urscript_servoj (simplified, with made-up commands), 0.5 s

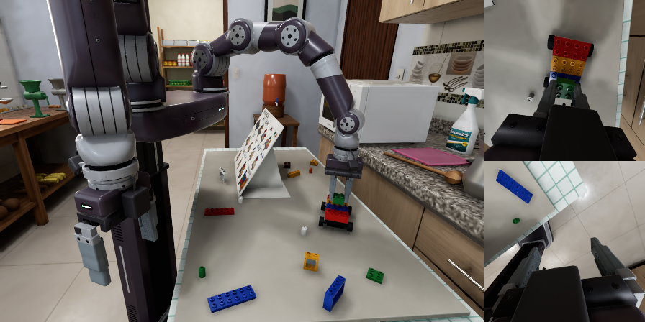R joints 57 33 22 127 -15 -1 -43, 207 -414 985, 0 0 -100, 0 -100 0, 94. L joints -13 66 15 67 0 31 104, 527 77 902, 0 0 -100, 100 1 0, 31. Torso joints 860. Base. Camera 490 -665 1262, -32 88 -34, 94 35 1
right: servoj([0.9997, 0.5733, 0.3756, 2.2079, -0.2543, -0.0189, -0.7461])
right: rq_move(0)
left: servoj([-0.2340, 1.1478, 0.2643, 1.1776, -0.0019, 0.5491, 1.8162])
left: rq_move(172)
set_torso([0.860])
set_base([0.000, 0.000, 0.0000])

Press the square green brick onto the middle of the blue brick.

left: servoj([-0.2319, 1.1886, 0.2624, 1.1468, -0.0016, 0.5404, 1.8141])
left: rq_move(196)
